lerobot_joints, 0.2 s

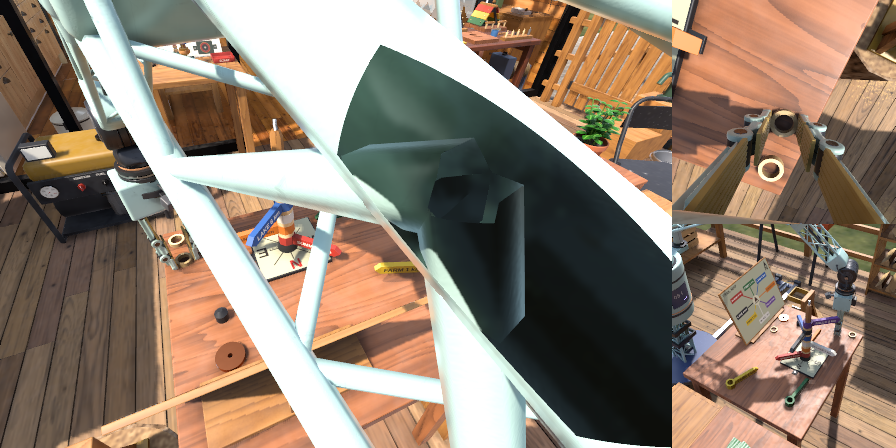R joints -15 65 68 0 47 -1, 975 255 27, 0 0 -100, -27 96 0, 39. Torso joints 148. Base. Camera 350 144 617, 66 -32 -68, -41 -91 3
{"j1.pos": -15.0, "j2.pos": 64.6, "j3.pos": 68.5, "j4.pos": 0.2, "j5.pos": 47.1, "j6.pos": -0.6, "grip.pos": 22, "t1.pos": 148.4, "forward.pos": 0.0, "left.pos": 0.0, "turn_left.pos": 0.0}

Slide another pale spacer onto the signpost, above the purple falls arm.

{"j1.pos": -15.0, "j2.pos": 63.5, "j3.pos": 68.6, "j4.pos": 0.2, "j5.pos": 48.2, "j6.pos": -0.6, "grip.pos": 17, "t1.pos": 148.4, "forward.pos": 0.1, "left.pos": 0.1, "turn_left.pos": 0.0}
